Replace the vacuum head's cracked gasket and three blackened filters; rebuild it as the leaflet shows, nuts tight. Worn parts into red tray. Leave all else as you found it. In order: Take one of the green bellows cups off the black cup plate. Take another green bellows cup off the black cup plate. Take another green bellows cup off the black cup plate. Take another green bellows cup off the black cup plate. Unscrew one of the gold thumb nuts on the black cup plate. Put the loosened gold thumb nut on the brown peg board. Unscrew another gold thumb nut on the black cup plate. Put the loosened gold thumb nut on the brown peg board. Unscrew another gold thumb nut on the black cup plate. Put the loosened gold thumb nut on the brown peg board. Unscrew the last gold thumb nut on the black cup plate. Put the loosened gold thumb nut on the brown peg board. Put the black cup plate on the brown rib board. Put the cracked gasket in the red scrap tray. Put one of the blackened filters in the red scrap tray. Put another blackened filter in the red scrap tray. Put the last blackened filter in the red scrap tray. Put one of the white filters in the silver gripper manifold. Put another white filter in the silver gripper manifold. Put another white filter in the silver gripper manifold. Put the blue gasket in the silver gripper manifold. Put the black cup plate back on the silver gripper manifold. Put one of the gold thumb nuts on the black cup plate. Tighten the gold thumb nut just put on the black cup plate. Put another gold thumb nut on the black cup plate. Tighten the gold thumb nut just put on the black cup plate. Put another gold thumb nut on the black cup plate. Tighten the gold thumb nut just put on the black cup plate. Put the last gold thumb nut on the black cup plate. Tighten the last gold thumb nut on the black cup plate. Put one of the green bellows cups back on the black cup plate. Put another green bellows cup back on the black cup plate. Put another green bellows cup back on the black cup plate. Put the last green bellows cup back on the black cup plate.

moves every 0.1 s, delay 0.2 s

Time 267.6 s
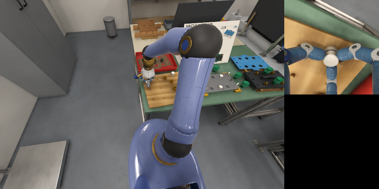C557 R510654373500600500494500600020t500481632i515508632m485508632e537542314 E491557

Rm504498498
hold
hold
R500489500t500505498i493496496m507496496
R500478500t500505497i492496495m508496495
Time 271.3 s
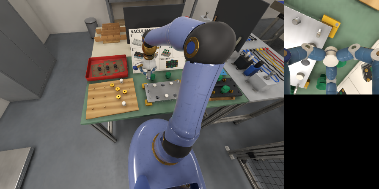C557 R510635373500600500494500600019t500481632i515508632m485508632e539537305 E491557

B501464500
B501470500
B501476500
B501483500
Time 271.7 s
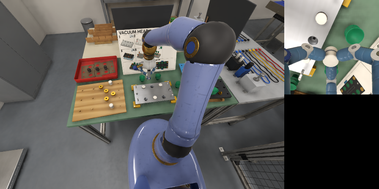C557 R510635373500600500494500600019t500481632i515508632m485508632e538537305 E491557

B501490500
hold
hold
hold
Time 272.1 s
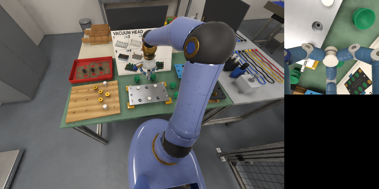C557 R510635373500600500494500600019t500481632i515508632m485508632e536537305 E491557

hold
R500500498
R498500488498499500500
R497503478496497499500
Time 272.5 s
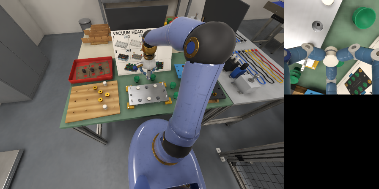C557 R510635373500600500494500600019t500481632i515508632m485508632e536537304 E491557

R497517477492495499500
R497531482489494499500
R498532490491495499500
R499523496
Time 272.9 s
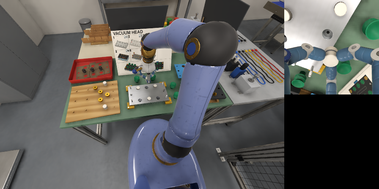C557 R509640365501600492489508599019t500481632i515508632m485508632e536538307 E491557

R500512499i496496498m505497497
hold
hold
hold
